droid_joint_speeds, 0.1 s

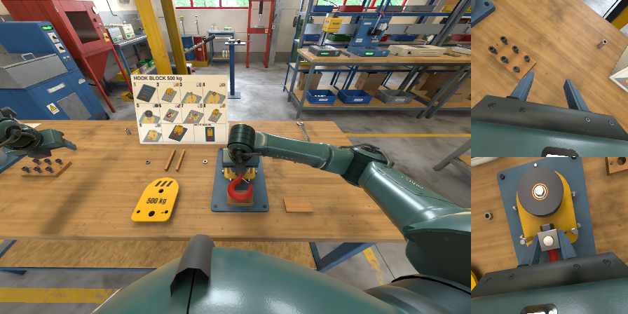R joints 63 30 -73 108 -134 97 81, 483 -105 912, 37 -8 -93, -19 -98 1, 34. L joints 62 58 -53 72 -126 62 28, 635 505 977, 60 20 -77, 29 -96 -3, 60. Torso joints 405. Base. Head -11 44. Camera 111 -16 1337, 71 -14 -69, -19 -98 0

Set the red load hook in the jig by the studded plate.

[-0.04, 0.00, -0.02, 0.00, -0.04, -0.03, 0.01, 0.83, 0.00, 0.00, 0.00, 0.00, 0.00, 0.00, 0.00, 0.45, 0.000, 0.000, 0.000, 0.00, 0.00, 0.00]
